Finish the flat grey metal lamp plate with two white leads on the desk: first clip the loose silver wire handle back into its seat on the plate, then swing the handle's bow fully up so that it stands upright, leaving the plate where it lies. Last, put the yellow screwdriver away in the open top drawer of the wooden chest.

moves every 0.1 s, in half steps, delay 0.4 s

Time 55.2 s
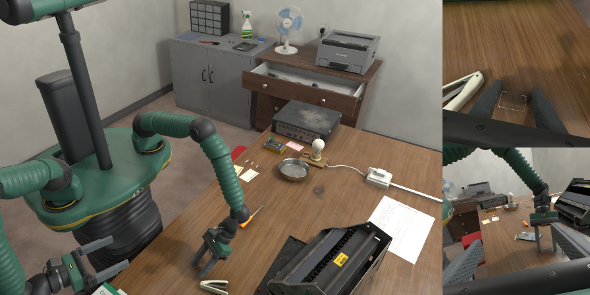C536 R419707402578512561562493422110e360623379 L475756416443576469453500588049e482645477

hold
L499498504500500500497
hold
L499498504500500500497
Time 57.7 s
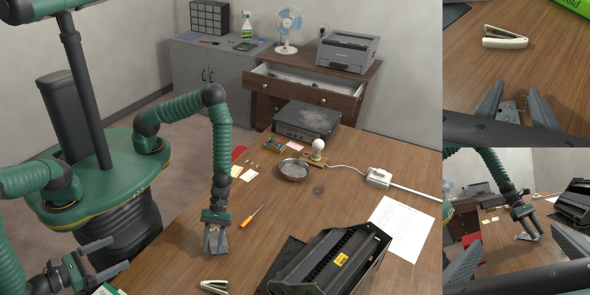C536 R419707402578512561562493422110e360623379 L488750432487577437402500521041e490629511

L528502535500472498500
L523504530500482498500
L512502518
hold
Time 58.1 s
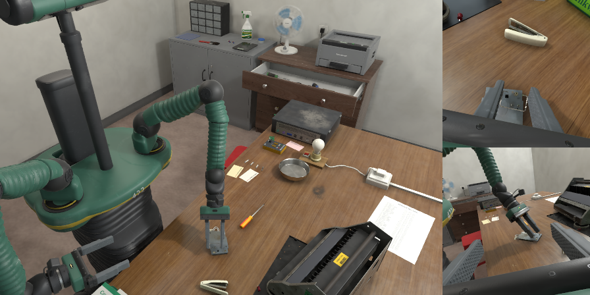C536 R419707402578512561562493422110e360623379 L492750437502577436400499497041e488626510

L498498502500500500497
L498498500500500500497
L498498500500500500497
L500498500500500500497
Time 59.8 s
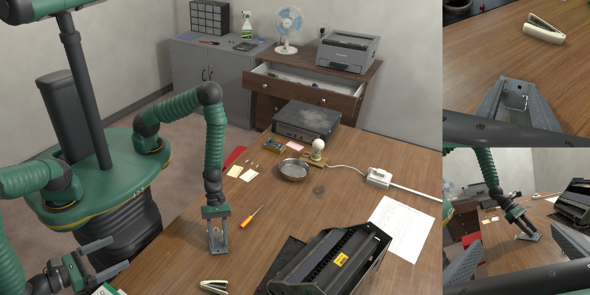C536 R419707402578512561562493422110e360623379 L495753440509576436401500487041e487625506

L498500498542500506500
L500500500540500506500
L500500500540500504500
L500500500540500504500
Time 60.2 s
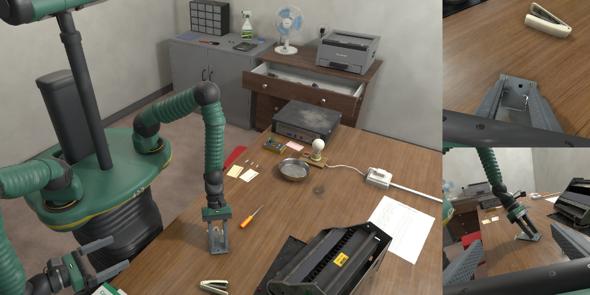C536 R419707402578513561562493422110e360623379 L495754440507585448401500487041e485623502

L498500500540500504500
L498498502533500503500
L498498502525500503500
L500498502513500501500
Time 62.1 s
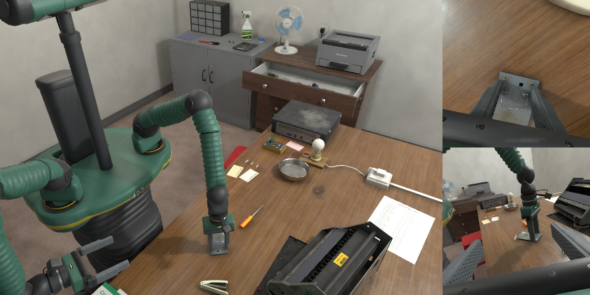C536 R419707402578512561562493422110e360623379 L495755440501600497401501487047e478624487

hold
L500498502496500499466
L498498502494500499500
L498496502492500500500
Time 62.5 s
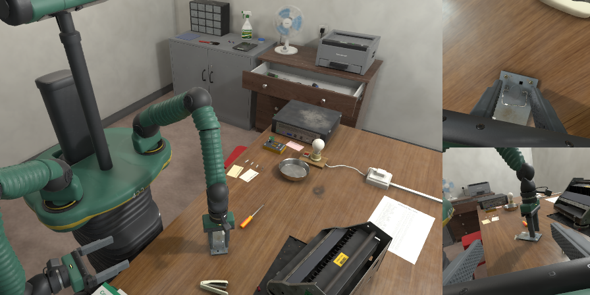C536 R419707402578512561562493422110e360623379 L495752440501600497401501487047e478623488

L500496500492502500500
L500498500492502500500
L500498500490500500500
L500498500490500500500
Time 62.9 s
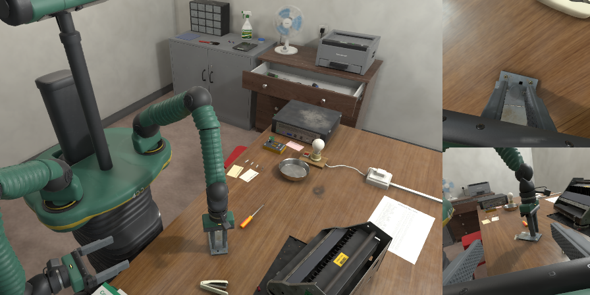C536 R419707402578512561562493422110e360623379 L495752440501600494401501487023e478622489

L498498500492500500500
L498504500
L500510502
L500514502
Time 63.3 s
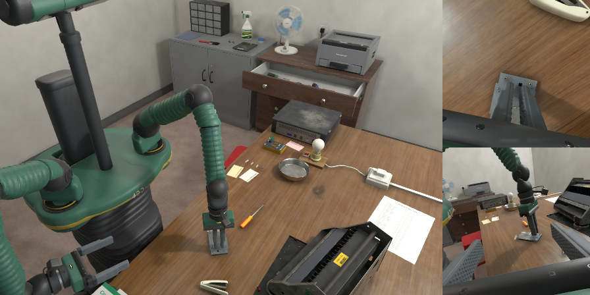C536 R419707402578512561562493422110e360623379 L495752439502599487401500488013e479621491

L500516502
L500516502
L500520502
hold
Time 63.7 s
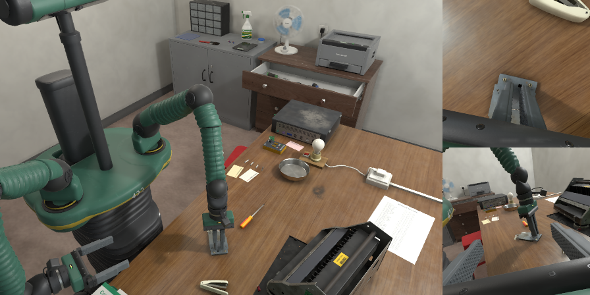C536 R419707402578512561562493422110e360623379 L495754439502599485401500488013e479622492

L500516500
L500504502
L498490502
L498480502
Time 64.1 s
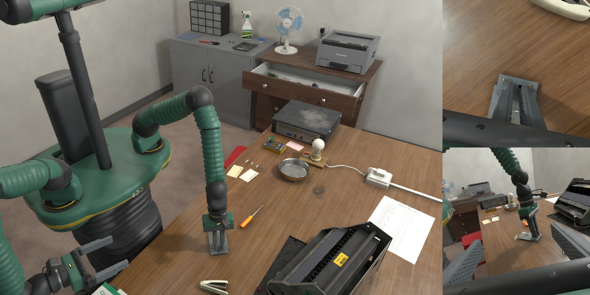C536 R418707402578512561562493422110e360623379 L495755439503599485401501488013e480623491

L498474502
L499480504
hold
hold
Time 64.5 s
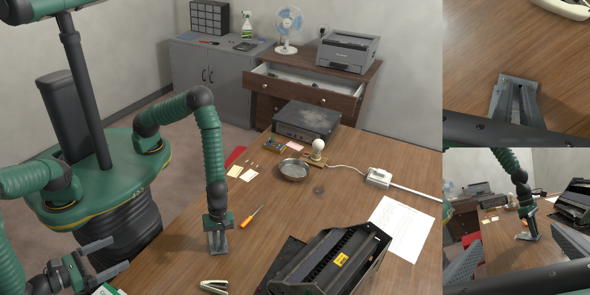C536 R419707402578513561562493422110e360623379 L495754439502599485401500488013e480623491

hold
L499498506483498497535
L498496511468498494500
L497494515460496494500
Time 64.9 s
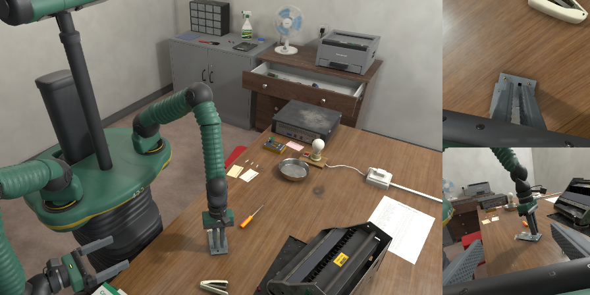C536 R419707402578512561562493422110e360623380 L495752439502599485401500488013e479621493

L497492515460496494500
L497494515460496494500
L499494515460496494500
L499494515460496496500e536530537
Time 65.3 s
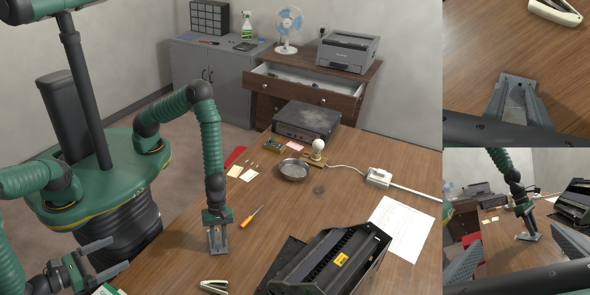C536 R419707402578512561562493422110e360623379 L495752440505596471401501487035e479619496

L499496513462498496500
L500502508475498497500
L501510504
L500510502
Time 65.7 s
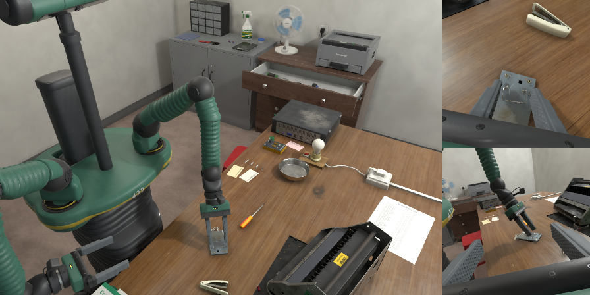C536 R419707402578512561562493422110e360623379 L494751443510583446401501483048e480618500

L498508500
hold
hold
L500498502
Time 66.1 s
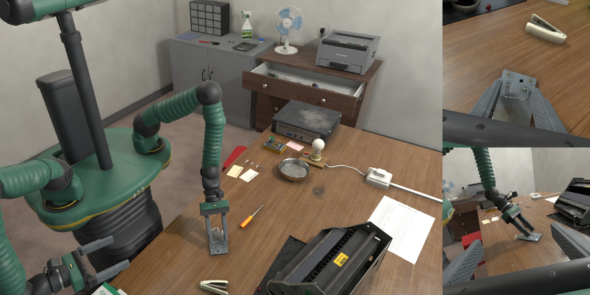C536 R419707402578513561562493422110e360623379 L494752444512574434402500482048e486624505

hold
hold
L498496500500498500500
L498496500500496500500
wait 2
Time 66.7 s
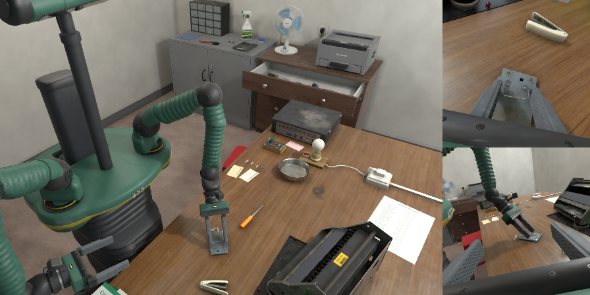C536 R419707402578512561562493422110e360623379 L494753444512575434402500482048e487626505

L500496502498500498497
L500496502498500498496
L498498502500500500500
L498498502500500500497
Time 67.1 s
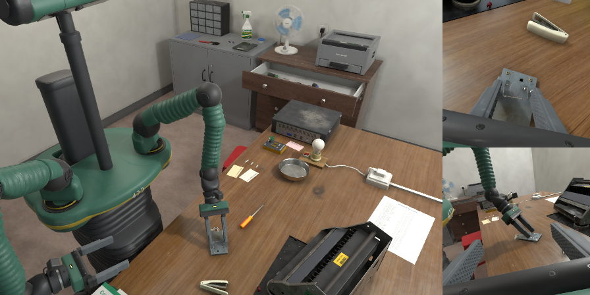C536 R419707402578512561562493422110e360623379 L494753444513575435402500480048e487625504

hold
hold
hold
hold
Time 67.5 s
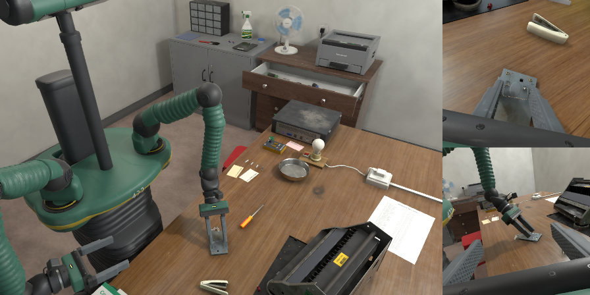C536 R419707402578512561562493422110e360623379 L494753444513574434402500480044e487626504

L500492498
L501486496
L500482492504500501500
L502484489511500502500
L501488487521500504500
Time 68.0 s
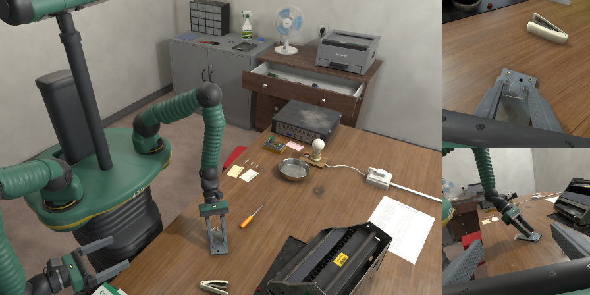C536 R419707402578512561562493422110e360623379 L494753444513574434402500480041e487626504

L502490489530500506500
L502492489536500507500
L502496491539498508500
L500498492539500508500
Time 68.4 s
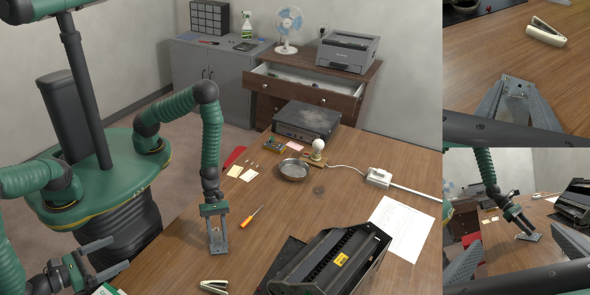C536 R419707402578513561562493422110e360623379 L495750442513576437402500481042e484622503

L501500494538500506500
L501500496538500506500
L502500498536500507500e508526472
L500502498536500507500
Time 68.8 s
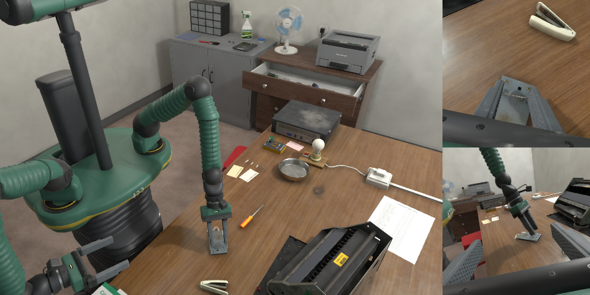C536 R419707402578512561562493422110e360623379 L495750439508591460402500480041e478616498

L500500500536500507500
L498498500523500503500
hold
hold
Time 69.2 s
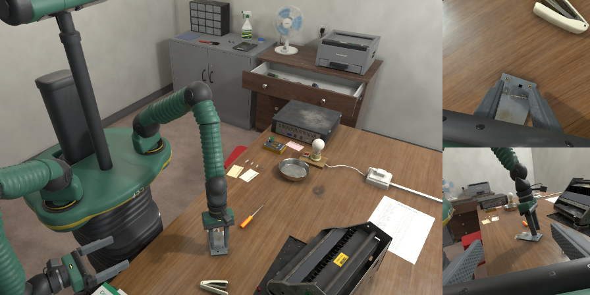C536 R419707402578512561562493422110e360623379 L495750438503598483402500480041e478619493

L499498504500500500500
hold
hold
hold
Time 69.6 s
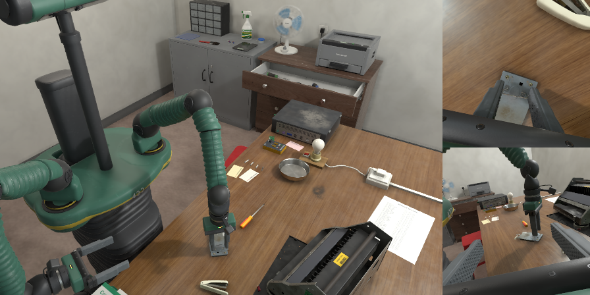C536 R419707402578512561562493422110e360623379 L495751437500600500402500480041e478624487

hold
hold
L500498502500500500514
hold
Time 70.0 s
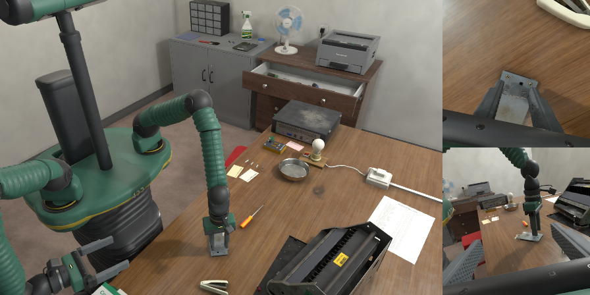C536 R419707402578512561562493422110e360623379 L495751437500600500402500480041e478624487

hold
hold
L498496502
L498494502
L500484502
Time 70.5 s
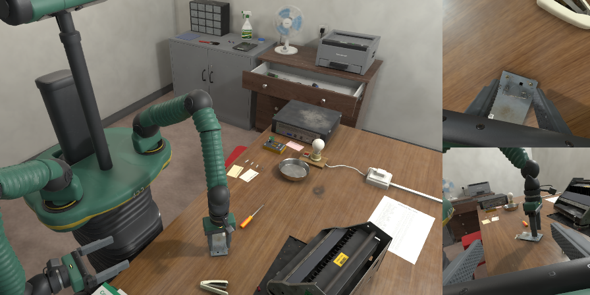C536 R419707402578512561562493422110e360623379 L495751437500600500402500480055e478624487

L501472504
L504456507498502500500
L509438514496504501500
L517444525491510504500e511476565
L525468534483520506500e531494581
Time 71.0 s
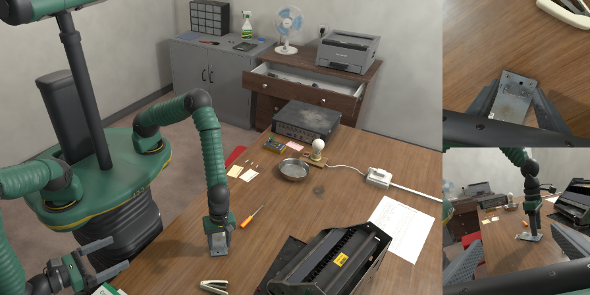C536 R419707402578512561562493422110e360623379 L496749437500600500402500480055e478623488

L533494540479528506500
L538504545477530507500
L538506547475528507500
L537506550475528507500
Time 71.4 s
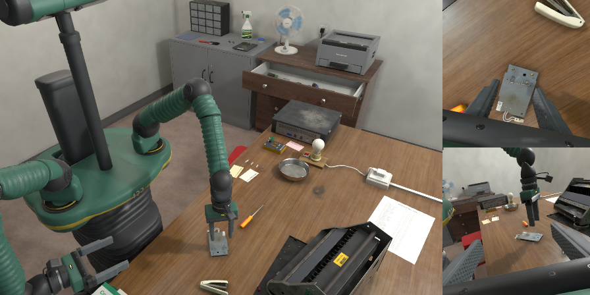C536 R419707402578512561562493422110e360623379 L498739441499600495401498485055e478617496

L537504550477528507500
L537504550477530507500
L537506550477530507500
L536506548477528505500
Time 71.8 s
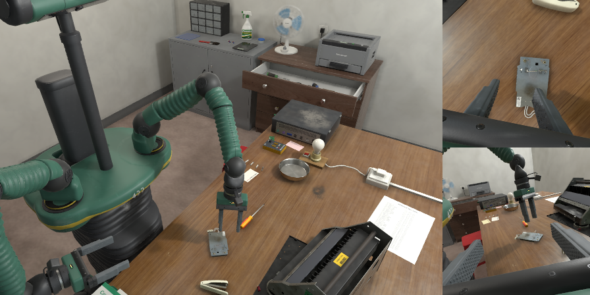C536 R419707402578512561562493422110e360623379 L506740450492598480400493507055e486621515

L536504548477528505500
L537504550477530507500
L535504550475530507500
L535504548477530505500e505590542
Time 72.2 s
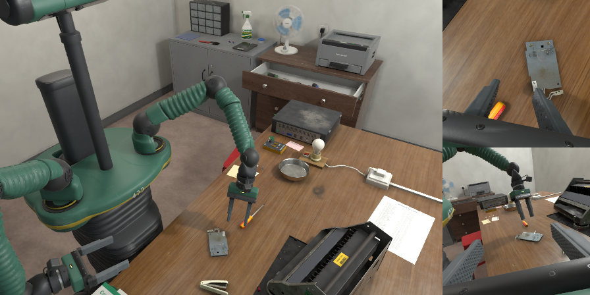C536 R419707402578513561562493422110e360623379 L513741460482593467405492529055e492632536

L535504550477530505500e505584523
L535504550477528507500
L527504539483522506500
L512500518492512502500
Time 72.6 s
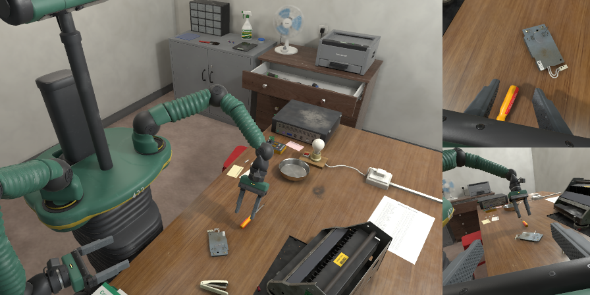C536 R419707402578513561562493422110e360623379 L521742470470585456414495550055e493649550

hold
hold
hold
hold
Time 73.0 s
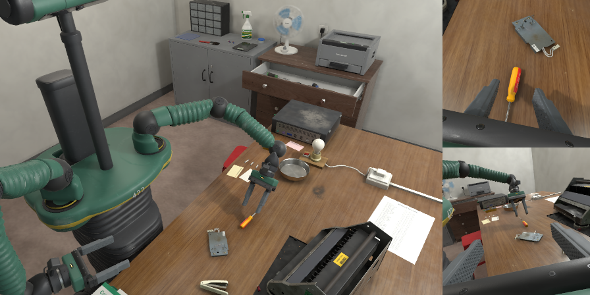C536 R419707402578513561562493422110e360623379 L527743479459577451423499564055e494664553

hold
L481530479500502500500
L467560460500504500500
L468562464
L481542479
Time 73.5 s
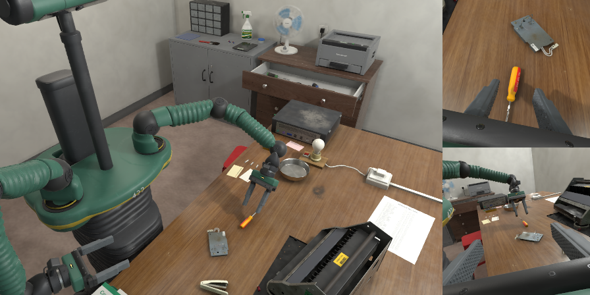C536 R419707402578513561562493422110e360623379 L528743479458577451424500565055e494664553

L492522493
hold
hold
L498496500
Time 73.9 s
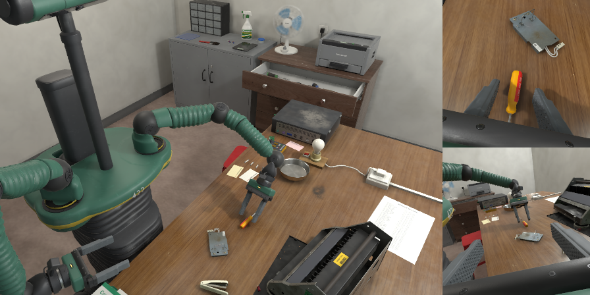C536 R419707402578513561562493422110e360623379 L523753473457576452426500567055e495670550

hold
L498496500500500500494
hold
L498496500500500500494
hold
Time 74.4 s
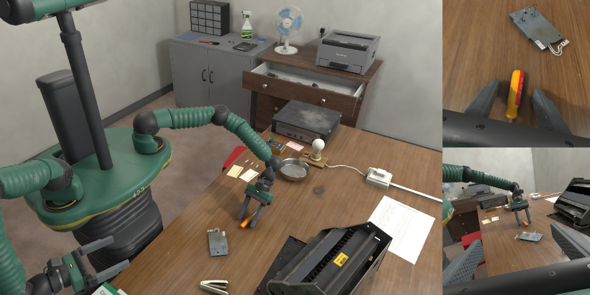C536 R419707402578513561562493422110e360623379 L522756472457577452425500567055e496671549

L498496502500500498494
hold
L498498500500500500494
hold
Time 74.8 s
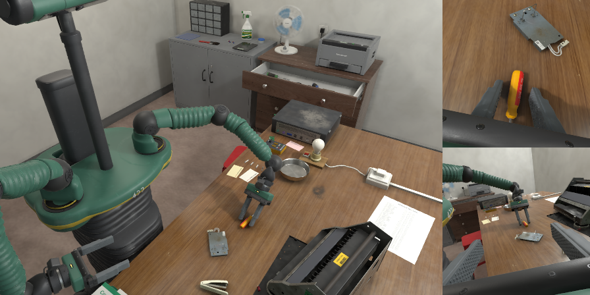C536 R419707402578513561562493422110e360623379 L522756472457577452425500567044e496671549

L500498500500500500494
hold
L498496500500500500494
hold
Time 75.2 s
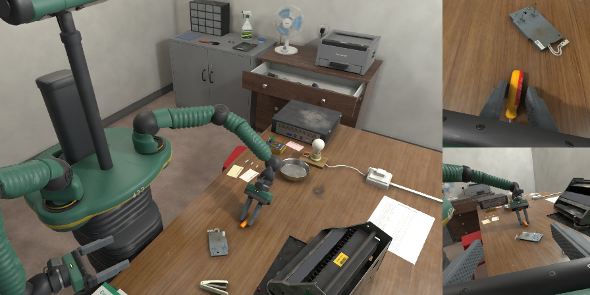C536 R419707402578513561562493422110e360623379 L522756472457577452426500567032e495671549

L498496500500500500494
hold
hold
hold
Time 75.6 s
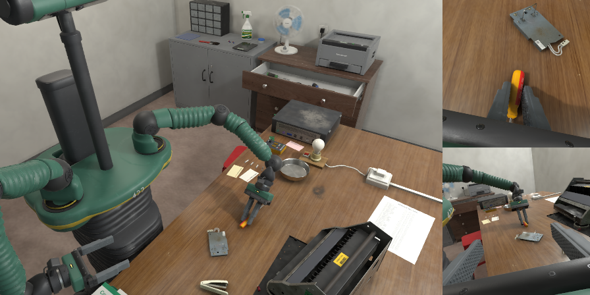C536 R419707402578513561562493422110e360623379 L522756472457577452425500567020e496671549

L498498500500500500494
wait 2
L498458500
L497422496500498500500
L493416485500492500500
L485432468498484500500
L483448457498474500500e488468523
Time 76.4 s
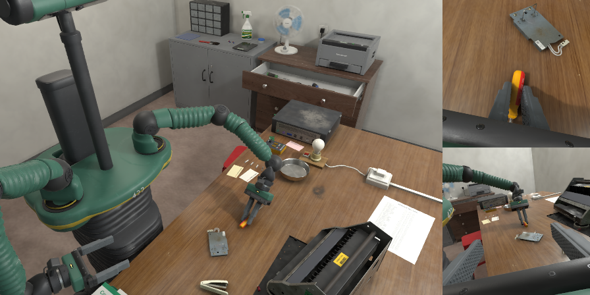C536 R419707402578513561562493422110e360623379 L522756472457577452425500567018e496671549

L483460448498466500500e487476525
L482466444498460500500e488474521
L481468441498460500500e491462508
L479470439500460500500
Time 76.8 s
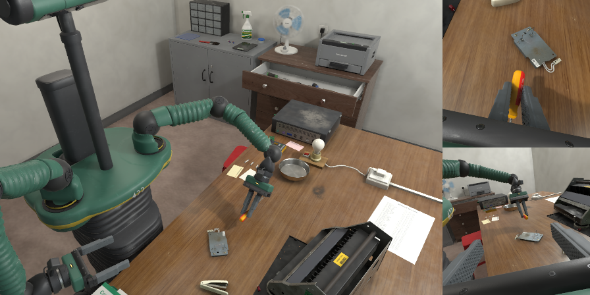C536 R419707402578513561562493422110e360623379 L521742469460577450422500562018e494662553

L479470437500460500500
L481470439498460500500
L481470441498460500500
L479470439500460500500
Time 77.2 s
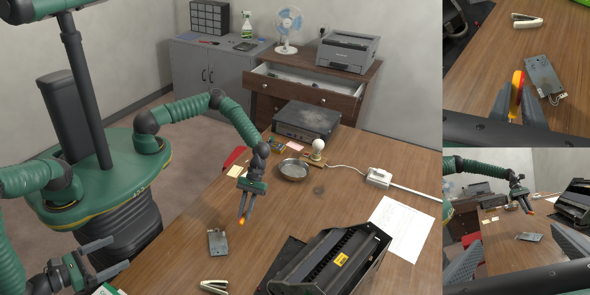C536 R419707402578513561562493422110e360623379 L518735457475577441408500539018e492655557

L480470441502460500500
L480472441500460500500
L482472444500464498500
L489478466500476498500
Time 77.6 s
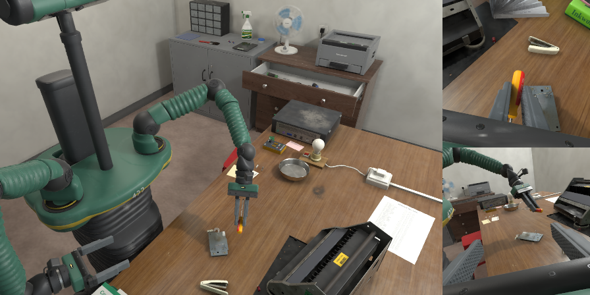C536 R419707402578513561562493422110e360623379 L514729444492577436401500511018e491640551

L496486489
hold
hold
hold
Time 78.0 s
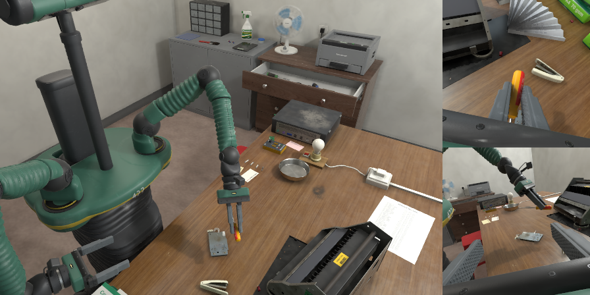C536 R419707402578513561562493422110e360623379 L510724431510577437401500484018e484618529

hold
hold
B498502501
B494507503
